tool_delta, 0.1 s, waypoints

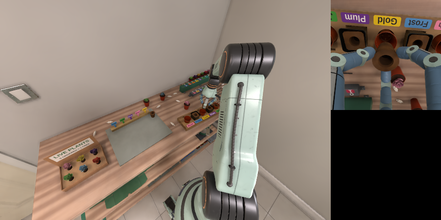R 290 548 585, 0 100 0, -100 0 -7, 37, tips 0 -27 146, 23 13 146, -23 13 146. Base. Head -33 46. Camera 1535, 0 72 69, 100 0 0

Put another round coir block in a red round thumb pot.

R500500510500500500486t500504499i494496498m505498498 B500500500 E504500
